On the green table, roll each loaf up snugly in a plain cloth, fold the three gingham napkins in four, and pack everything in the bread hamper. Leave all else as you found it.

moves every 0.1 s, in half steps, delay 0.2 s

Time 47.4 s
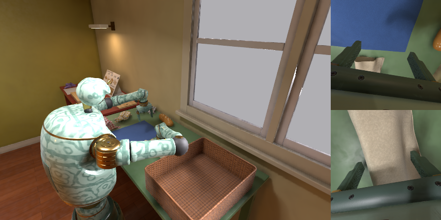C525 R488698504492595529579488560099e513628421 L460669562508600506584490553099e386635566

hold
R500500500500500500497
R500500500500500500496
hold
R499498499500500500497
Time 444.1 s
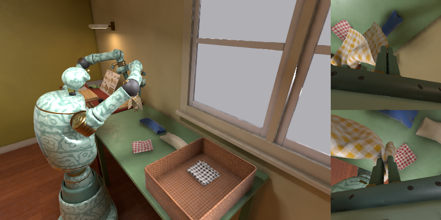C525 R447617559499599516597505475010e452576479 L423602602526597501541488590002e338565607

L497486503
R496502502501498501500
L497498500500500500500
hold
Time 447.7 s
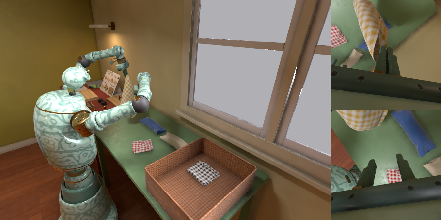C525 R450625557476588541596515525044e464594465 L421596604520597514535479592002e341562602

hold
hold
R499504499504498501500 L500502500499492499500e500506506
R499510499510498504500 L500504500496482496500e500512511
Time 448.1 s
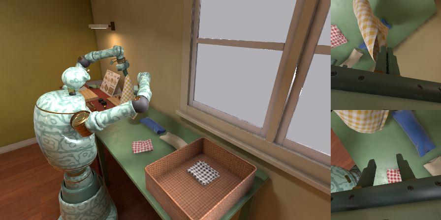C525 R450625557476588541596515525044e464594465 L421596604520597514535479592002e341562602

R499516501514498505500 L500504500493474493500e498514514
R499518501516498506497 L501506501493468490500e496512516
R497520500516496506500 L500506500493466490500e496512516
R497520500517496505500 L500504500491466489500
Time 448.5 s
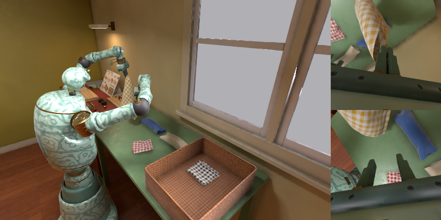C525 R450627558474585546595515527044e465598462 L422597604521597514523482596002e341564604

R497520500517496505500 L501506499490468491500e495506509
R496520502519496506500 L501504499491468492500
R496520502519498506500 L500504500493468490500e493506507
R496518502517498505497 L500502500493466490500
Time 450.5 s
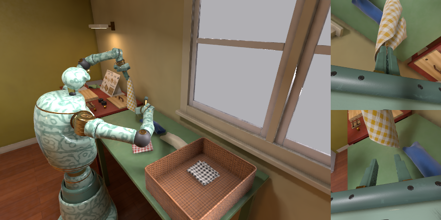C525 R447647561459538583591509541035e466633443 L422600604528596506416521550002e337568609

R487516505514502502500 L499498499482470499500e500508506
R487514505514502502497 L497498500482470499500
R489514503513502501500 L497500500480470501500e502508507
R490514505511502502500 L499498499482470502500
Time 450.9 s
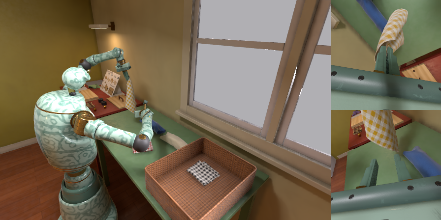C525 R445651562460529587591506540035e464640442 L422600604527596499407526526002e339570611

R489514506513502504500 L499498499483470501500e499508507
R487514505514502502500 L497498497482470499500
R487512505514502502500 L496500499480470501500e498518514
R486512506514502502500 L497500497480470501500e501522517
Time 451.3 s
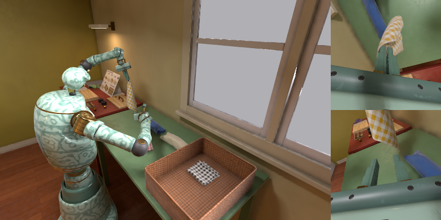C525 R443654563461519590592504539032e462647442 L422600604527596492404527501002e339571612

R488512508514502502500 L499500499480470501500e499520516
R489512506511502502500 L497498497483472501500e496516513
R490508505510502501500 L497498497486478501500
R493506502507502501500 L499500499492484500500
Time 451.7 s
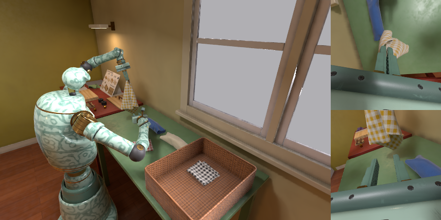C525 R441657565462509592592501538032e458656442 L422600604529594484406524475002e338575615

L499500499494492500500
hold
L499498499500500500500
hold
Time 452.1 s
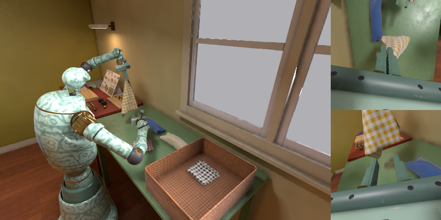C525 R439659565463504593593500537032e455661442 L421600603531593480410522462002e337576616

hold
hold
hold
hold
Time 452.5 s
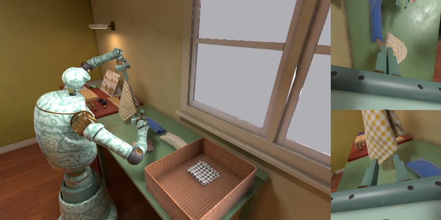C525 R439658565463504593593500537032e455661442 L421600603531593480410522462002e337576616

hold
hold
hold
hold
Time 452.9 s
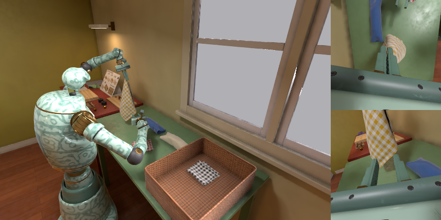C525 R439658565463504593593500537032e455661442 L421600603531593480410522462002e337576616

hold
hold
hold
hold
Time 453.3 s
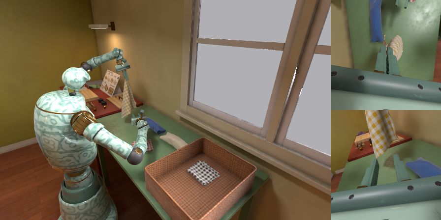C525 R439658565463504593593500537032e455661442 L421600603531593480410522462002e337576616

hold
hold
hold
hold
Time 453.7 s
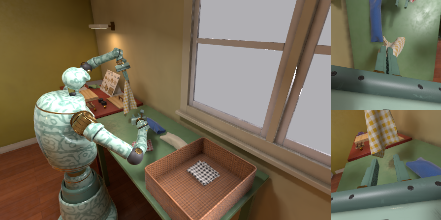C525 R439658565463504593593500537032e455661442 L421600603531593480410522462002e337576616

hold
hold
hold
hold
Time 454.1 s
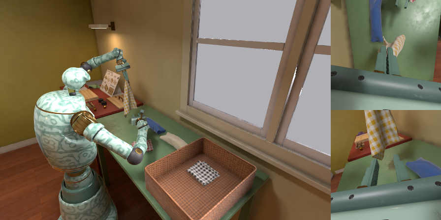C525 R439658565463504593593500537032e455661442 L421600603531593480410522462002e337576616

hold
hold
hold
hold
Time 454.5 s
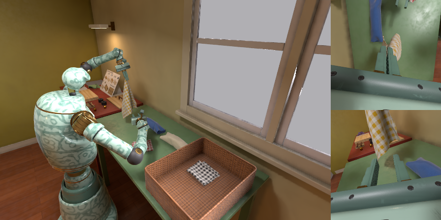C525 R439658565463504593593500537032e455661442 L421600603531593480410522462002e337576616

hold
hold
hold
hold
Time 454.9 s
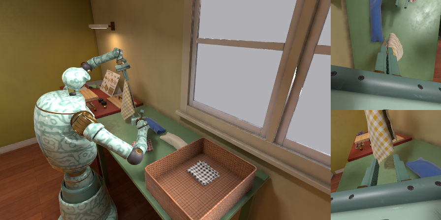C525 R439658565463504593593500537032e455661442 L421600603531593480410522462002e337576616

hold
hold
hold
hold
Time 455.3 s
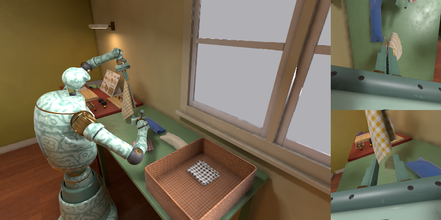C525 R439658565463504593593500537032e455661442 L421600603531593480410522462002e337576616

hold
R498500517501500501497
R499502534
R501502550501502499500 L499500501
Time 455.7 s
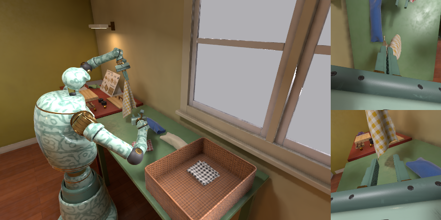C525 R439658565463504593593500537032e455661442 L421600603531593480410522462002e337576616

R503504559
R501504564
R500504562500502500496
R500504562
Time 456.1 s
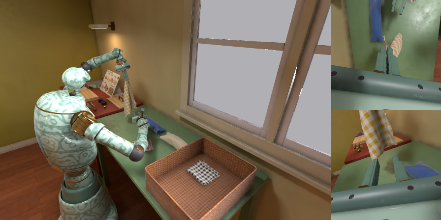C525 R440659575463503593593500537029e456663452 L421600604531593480410522462002e337576616

R501504561
R502502548
R503502532
R502500515
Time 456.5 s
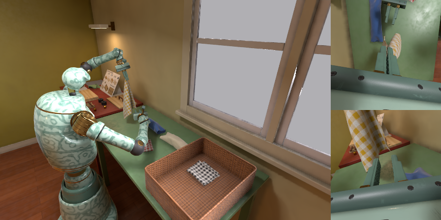C525 R440660589464503593593500536025e454664466 L421600604531593480410522462002e337576616

hold
hold
hold
hold
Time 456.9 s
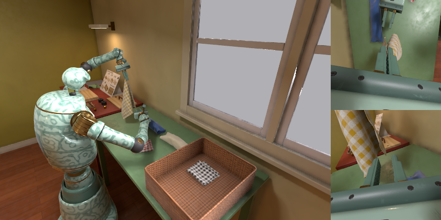C525 R440660594464503593593500536025e453664471 L421600604531593480410522462002e337576616

hold
hold
hold
hold
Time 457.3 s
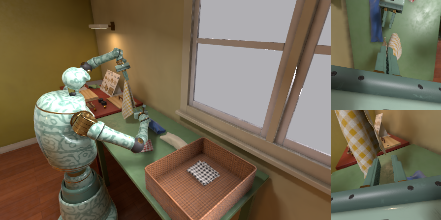C525 R440660594464503593593500536025e454663470 L421600604531593480410522462002e337576616

hold
hold
hold
hold
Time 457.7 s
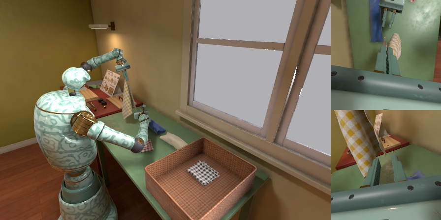C525 R440660594464503593593500536025e454663470 L421600604531593480410522462002e337576616

hold
hold
hold
hold
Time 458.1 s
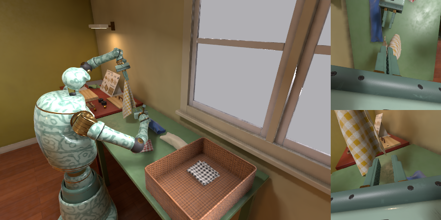C525 R440660594464503593593500536025e454663470 L421600604531593480410522462002e337576616

hold
hold
hold
hold
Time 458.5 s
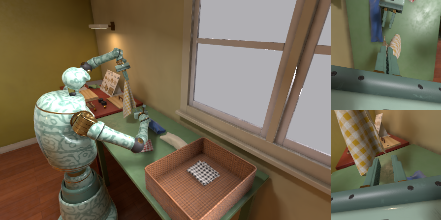C525 R440660594464503593593500536025e454663470 L421600604531593480410522462002e337576616

hold
hold
hold
hold
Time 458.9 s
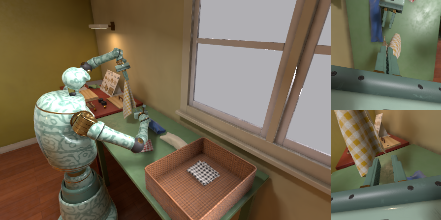C525 R440660594464503593593500536025e454663470 L421600604531593480410522462002e337576616

hold
hold
hold
hold
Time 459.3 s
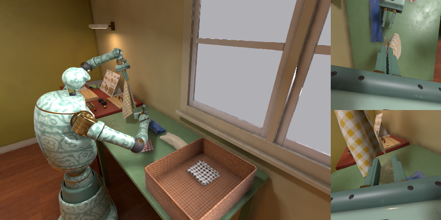C525 R440660594464503593593500536025e454663470 L421600604531593480410522462002e337576616

hold
hold
hold
R493500510
R488500522
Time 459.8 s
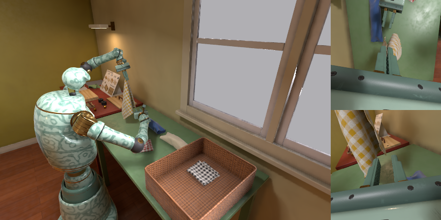C525 R440660594464503593593500536025e454663470 L421600604531593480410522462002e337576616

R483500533
R482502540500502497500
R479502543
R482500540
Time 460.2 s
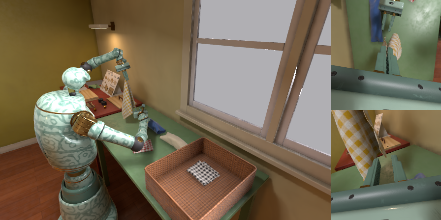C525 R438661598464503593593500536025e452663475 L421600604531593480410522462002e337576616

R486500530
R490500520
R493500510
R497500503
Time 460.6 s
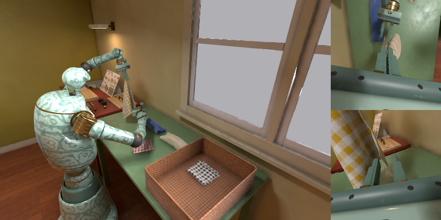C525 R435661607465503594594499535025e450663483 L421600604531593480410522462002e337576616

hold
hold
R499498499500500500491
hold
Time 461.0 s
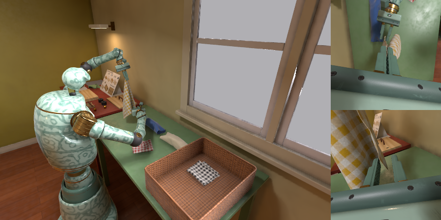C525 R434661608465504594594499535025e449663484 L421600604531593480410522462002e337576616

hold
R500500500500500500493
hold
hold
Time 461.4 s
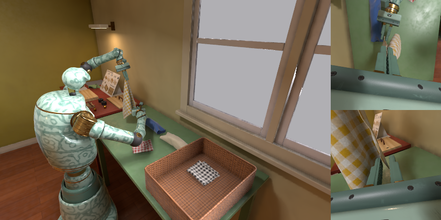C525 R434661608465504594594499535007e449663484 L421600604531593480410522462002e337576616

R499498499500500500492
hold
hold
hold
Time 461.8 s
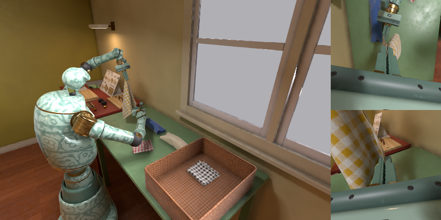C525 R434661608465504594594499535002e449663485 L421600604531593480410522462002e337576616

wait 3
R500496494497498500500 L496500502506506500500
R500494489494498497500 L492500503511516500500
R499490483491498495500 L486500503514524499500
R499490480490496496500 L482500505518526501500
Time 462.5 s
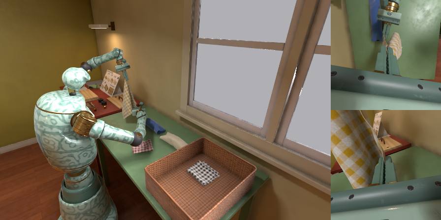C525 R434661608464505593593500536002e450662484 L421600604530594482409523466002e337576616

R498490479490496496500 L480502506520528499500
R496490478488496495500 L482502505520530499500
R498488476488496495500 L482502505520530499500
R498486476488496495500 L483502504520530499500
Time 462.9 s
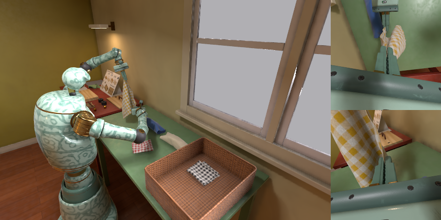C525 R434659604463513592593500537002e456655481 L417600605528595488404527488002e336577617

R496486478488496495500 L482502502520530499500
R498486476488496495500 L480504504521530501500
R496486475490496496500 L480504501520530499500
R496486475490496496500 L480504501520530499500
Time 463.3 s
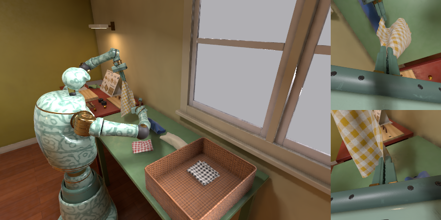C525 R433656599461522589592499540002e461644478 L414601606527596497405527514002e333578618

R493486475488496495500 L482504499520530499500
R493484475488494495500 L483504501518530501500
R495484473488494495500 L482504499518530501500
R495484473488496495500e509454487 L482504499520530499500
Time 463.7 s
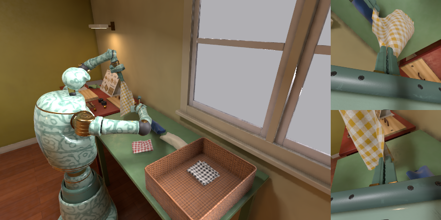C525 R432654593460531586591500542002e465635475 L410602607528596505411524539002e330579620

R495484473488496492500 L481506497517530502500
R495484473485498489500 L480506495514530505500e495514509
R493482472484498488500 L481506497513532507500
R492480471484496488500 L481506497513534507500
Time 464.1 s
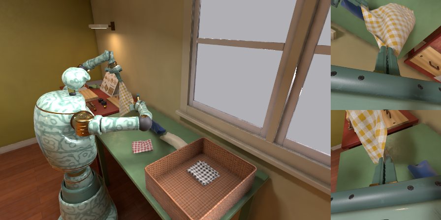C525 R431650588459540582589499545002e467626472 L406604606529595511423517561002e327581621

R493480469484496488500 L479506494513532507500
R492480468482496487500 L477506492513532507500
R490478466482496487500 L478506491513532507500
R490478466482498487500 L477508492512534508500
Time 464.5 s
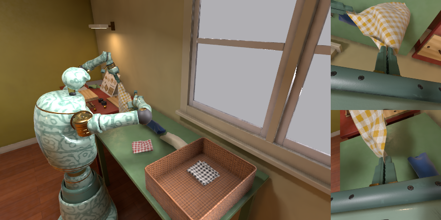C525 R429646581462553575588497547002e467614470 L402605606528595514439506579002e326584623

R490478466484498485500 L478510491512534508500
R490478466484496485500 L478508491512532505500
R490478466482496487500 L478508491513532507500
R489478468484496488500 L478510491512532508500
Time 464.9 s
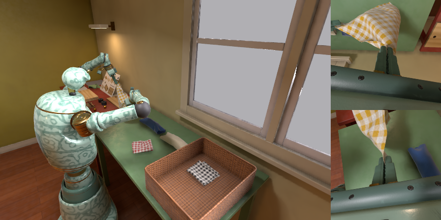C525 R427642574467566567587493549002e466602468 L397607604527595516461496592002e323586624

R487480469484498488500 L478510491512532508500
R487480469482498487500 L478510491513532507500
R487478469482496487500 L478510491513532507500
R487478469482496487500 L478510491512534505500
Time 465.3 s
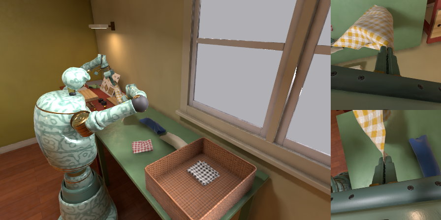C525 R425638567473577558585491552002e463593467 L393610602527595518485485598002e321588625

R489480474485498486500 L480510490510534507500
R489482474484498485500 L480512490509532508500
R489482474484500482500 L481512491509532508500
R488482475484502482500 L480514492509534508500
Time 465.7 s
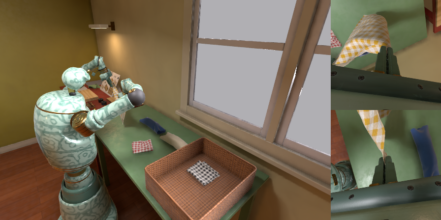C525 R422633561480586547583489555002e459584467 L388612600527594520511477597002e319591626

R486482477484502482500e465450511 L478514491507534510500e483504501
R486482477485502481500 L481514491506534511500e480500501
R486482477485502481500 L483516489507534510500e485504502
R488484478484500482500 L483518489506534508500e489512503
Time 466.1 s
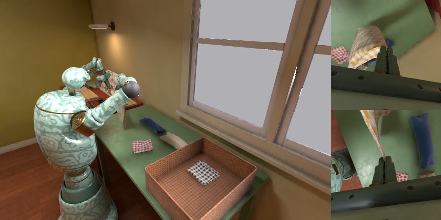C525 R420630555493593536582485555002e453574469 L384615599526595519536473589002e316593627

R488484478484500482500 L481518491506534508500e492514503
R486484479485502481500 L481518491507532510500e492510503
R486482479485502481500 L481518491507532510500e487506502
R486484479484502482500 L483518489506532508500
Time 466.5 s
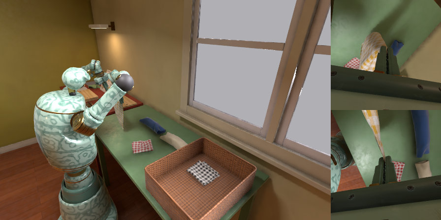C525 R417626550506597525580480557002e445566471 L380619597524595517559471575002e313595628

R488488484488502486500 L486514492505526507500
R494492489493500490500 L491510495503518506500
R498496493497500494500 L497504497503510503500
L499500499
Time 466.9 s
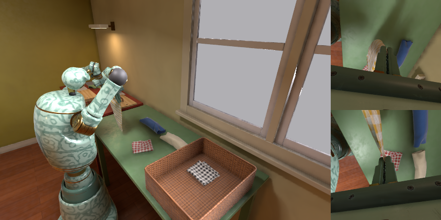C525 R414624547518597516578476558002e437559474 L377623595522596516575472560002e311597628

hold
hold
hold
hold
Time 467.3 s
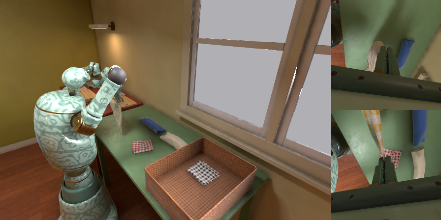C525 R414623546519597515578476558002e436558474 L376623595522596516577472557002e311597628

hold
hold
hold
hold
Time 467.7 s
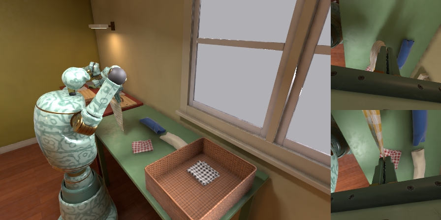C525 R414623546519597515578476558002e436558474 L376623595522596516577472558002e311597628

hold
hold
hold
hold
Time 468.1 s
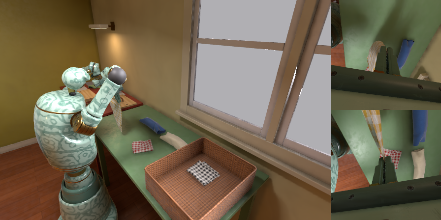C525 R414623546519597515578476558002e436558474 L376623595522596516577472558002e311597628

hold
hold
hold
hold
